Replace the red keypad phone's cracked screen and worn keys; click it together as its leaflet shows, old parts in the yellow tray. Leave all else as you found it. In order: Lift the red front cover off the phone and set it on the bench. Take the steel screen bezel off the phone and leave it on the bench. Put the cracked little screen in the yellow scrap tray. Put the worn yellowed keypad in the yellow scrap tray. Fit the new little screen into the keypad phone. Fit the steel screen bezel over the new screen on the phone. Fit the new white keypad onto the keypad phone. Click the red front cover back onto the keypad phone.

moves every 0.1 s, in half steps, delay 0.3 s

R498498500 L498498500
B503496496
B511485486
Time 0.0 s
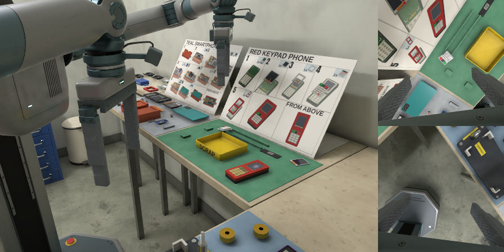C522 R464568376500600500479500402128e420512304 L525559502500600500479500402128e480505573

B520472473
B527462463
B529459460
B527463465
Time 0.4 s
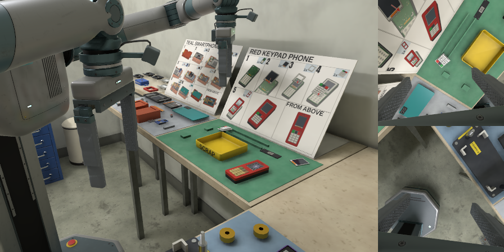C522 R463567371500600499476499403128e419512300 L528559496500600499477499403128e483505568

B519474475
B508488488
hold
hold
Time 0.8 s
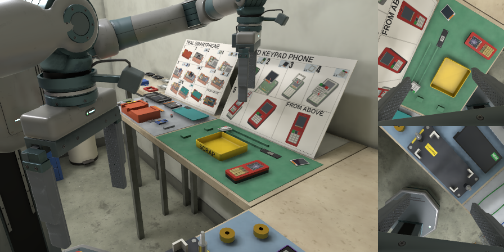C522 R461569339499600501466501406128e409512277 L539559456500600501466501406128e501505537

hold
hold
hold
hold
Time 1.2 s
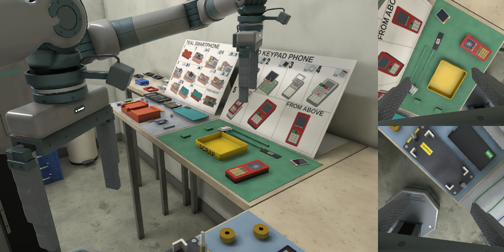C522 R460567339500600500465500406128e407512273 L539559456500600500466500406128e503505532

hold
hold
hold
hold
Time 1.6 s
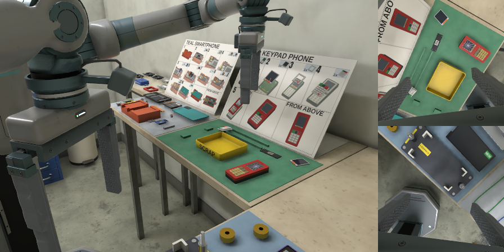C522 R460568338500600500465500406128e407512273 L539559454500600500465500406128e504505531

hold
hold
R509502515501496496460 L497504493500494500460
R523504532500490490460 L495512483500488500460
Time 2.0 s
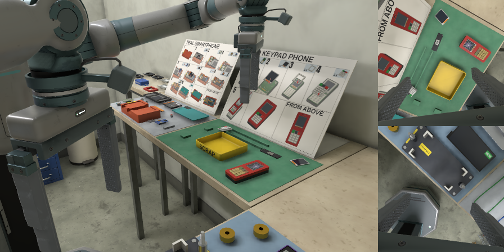C522 R460568338500600500465500406128e407512273 L539559454500600500465500406128e504505531

R539510554500482482460 L494524469500478500460
R553514571501476475500 L493534454500470500474
R564518585502472471500 L491544443500462500500
R569518594504470469460e568514534 L490548437500456500500
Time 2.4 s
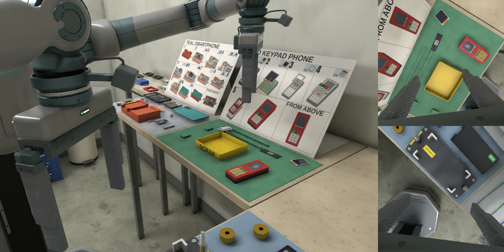C522 R462569341503600500468501405128e408512273 L539560453500600500469500405088e504505530

R572518598504468467460 L487552433500454500500
R574518600504466467460 L489552433500452498500
R573518602504466467460 L487554433500452498500
R573518602504466467466 L489558435500452498500
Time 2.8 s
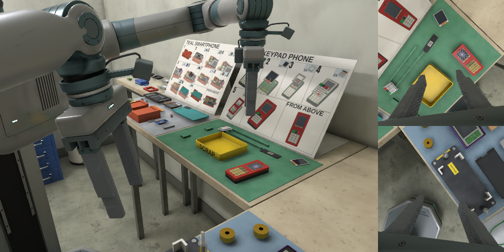C522 R473572355519598503484506401059e419514278 L538568443500600500491500400064e508507523

R572516600503468465500 L490560439498454500500e518524446
R572516600503468465500 L489564445498454500500e515526452
R573516602503468465500 L491560455498458500500e512526459
R573516602504466467500 L493554467500464498500
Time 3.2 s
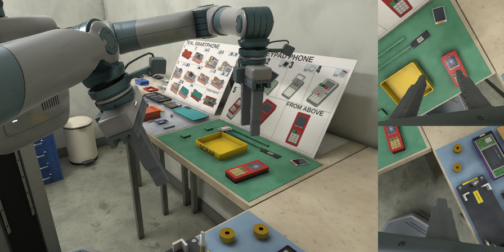C522 R486575372535593510506509401000e431518286 L536578432500600501520501402064e511511514

R571516602504466467500 L495544476500472498500
R571516600504468467500 L497530484500480498500
R563514594502470467500 L496518491
R557512583502474471500
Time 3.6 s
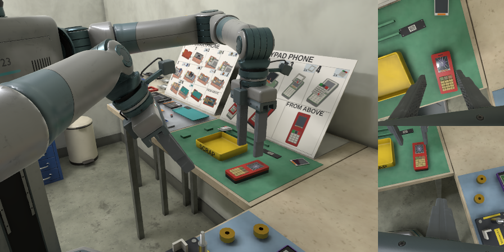C522 R498579390550585520526507404000e441525294 L535588424500600500543500410064e514515507

R545508565502478477500
R534506548503484483500
R519502527502490487500
R507500513501496494500e503506504
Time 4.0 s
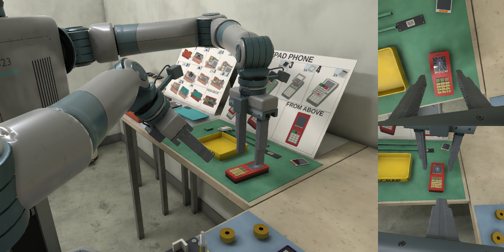C522 R509581405559575530543502410000e448533302 L535592423500600500549500413064e514517505

Re500498500
R498498500
hold
hold
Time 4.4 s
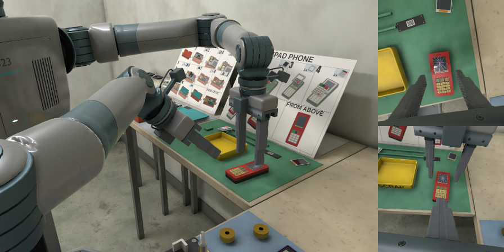C522 R513582410562571534549500413000e450537305 L535592423500600500548500413064e514517505

L498498500
hold
R496496499 L496496501
L496494501
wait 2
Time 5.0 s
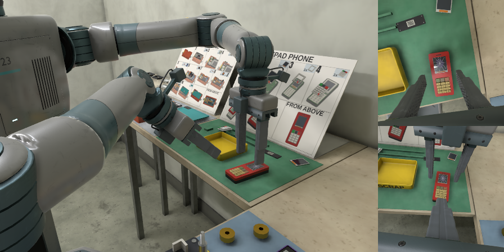C522 R513582410562571534548500413000e451536305 L535592423500600500548500412064e514517505

hold
L495508497
R500500500 L493518493
R509506506 L491530494
R521516512 L493536495
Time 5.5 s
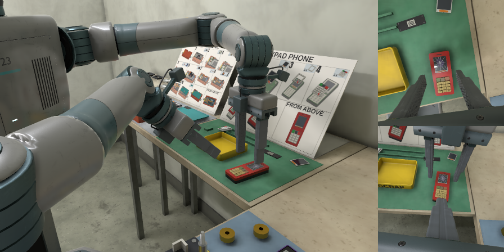C522 R513582410562571534548500412000e450536305 L535591423500600500548500412064e514516505

R541530523 L495536497
R557542532 L496530499
R564546534 L498520500
R559546533 L498514500
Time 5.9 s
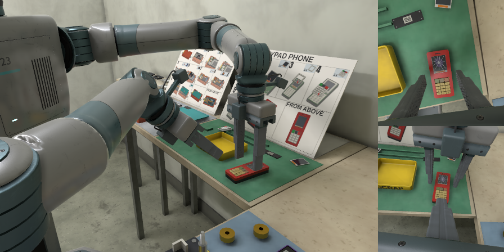C522 R515584411562571534548500413000e451537306 L534596422500600500548500412064e514519504

R548540527
R539532523 L498502498500500500468
R527524515
R518518511
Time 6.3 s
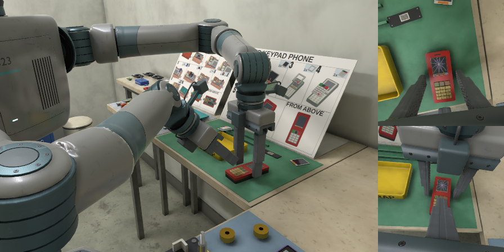C522 R524591416561571534548500413000e455542313 L534600422500600500548500412064e515521504

R509514504
R505512503
R500512502
R500510500
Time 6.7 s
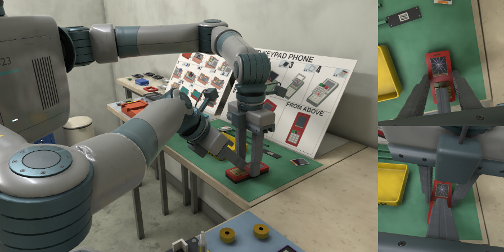C522 R531596420562571534548500413000e458545318 L534601422500600500548500412048e515522504

L496494499
L496490499
L496486499
L496480499
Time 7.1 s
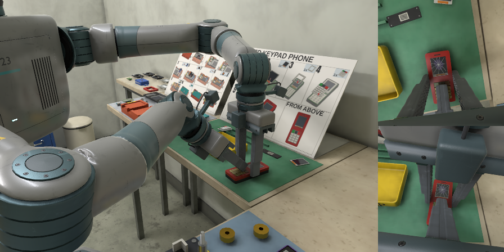C522 R531597420562570535548500413000e458546318 L534601422500600500548500413048e515522504

L498478498
L498478498
hold
hold
hold
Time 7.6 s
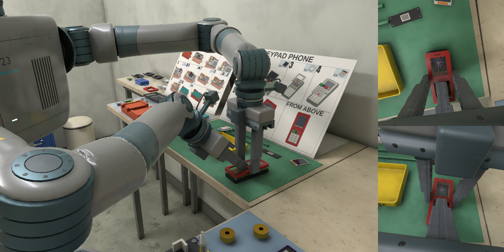C522 R531597420562570535549500413000e458546318 L534598422500600500548500412048e515521504

R498498498 L498498500
R493488497
R484474491
R471460485
R448444473 L501494494
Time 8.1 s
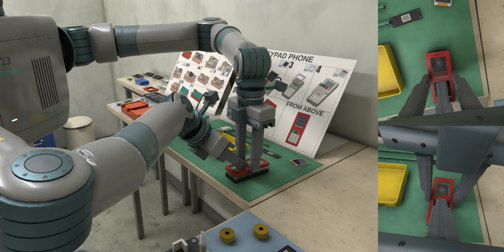C522 R531597420562570535549500413000e458546318 L534597422500600500548500412048e515520504

R430436463 L507492482
R421442458 L519492460
R424458458 L529496439
R436476466 L535502430e509504419
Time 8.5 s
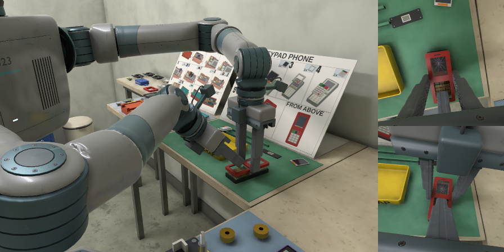C522 R527592418562571534548500412000e457543315 L534597422500600500548500412048e515520504

R454488474 L536510432e505506424
R473494487 L527520448
R487496494 L516528466
L507528484
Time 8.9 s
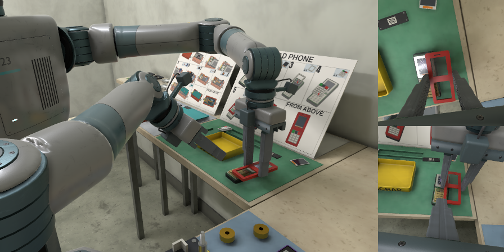C522 R515584411562570534548500412000e451538306 L539597413500600501548501412048e516521495

L503522493
L500512498
L498504500500500500510
L498500500500500500508
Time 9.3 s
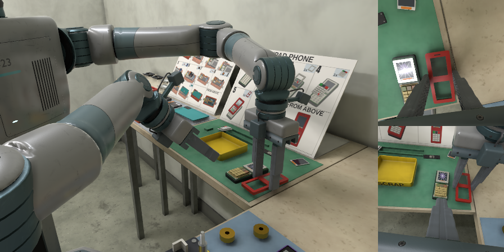C522 R512584409562571534548500412000e450538304 L543601406500600501548501412048e516523487

hold
hold
hold
L498500500
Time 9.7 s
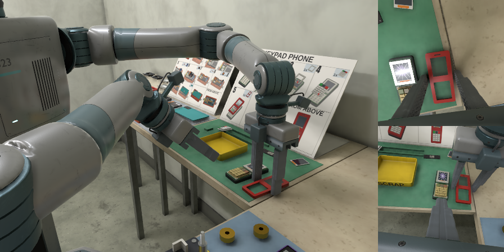C522 R512583410562571534548500412000e450538304 L543603406500600500548500413058e516524486

L498504500
hold
hold
L496488501
L497474505
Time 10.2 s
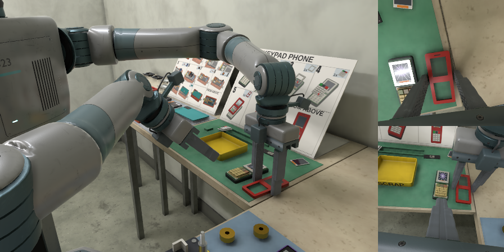C522 R512584410562571534548500412000e450538304 L543603406500600500548500413056e516524486

L494456530
L489448559
L484460585e493474581
L482480593500500500495
L484496576
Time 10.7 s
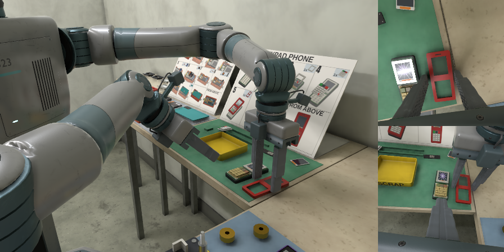C522 R512584409562571534548500413000e450538304 L543600407500600500548500412056e516523488

L490504555
L493504528
hold
hold
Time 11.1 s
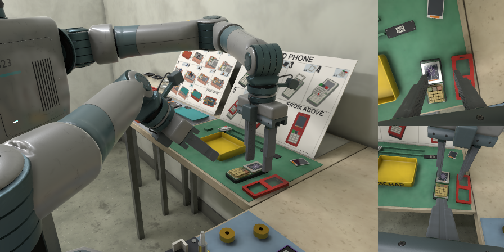C522 R512583410562571534548500413000e450538304 L540596421501600500548500412056e515519502

hold
hold
hold
R507504505 L498504500
R518510511 L498510500500498500500
